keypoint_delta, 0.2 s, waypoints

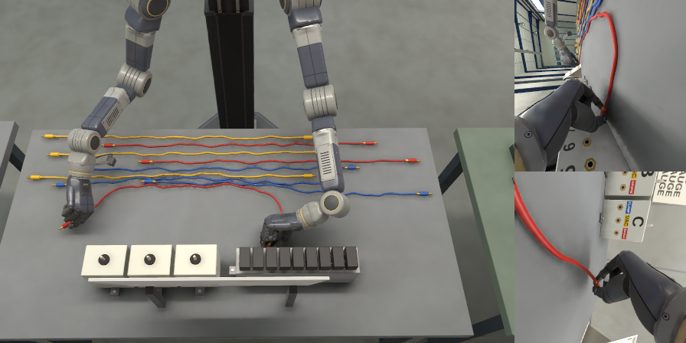R -530 1167 464, -62 62 -48, 58 -4 -81, 1, tips 14 35 124, 16 57 126, 6 44 64, -10 41 57, -21 40 52. L 34 1191 397, -38 68 -63, 88 5 -47, 1, tips 14 -36 123, 16 -59 125, 7 -45 63, -10 -42 56, -22 -42 51. Base. Camera 1202, 0 88 47, 100 0 0

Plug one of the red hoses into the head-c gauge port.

R504496529516495472515495483t501509498i501491497m500500499r499501499l500501499 L499504500498501502506502498t502495498i501507498m500500500r500500501l500500500 B500500500
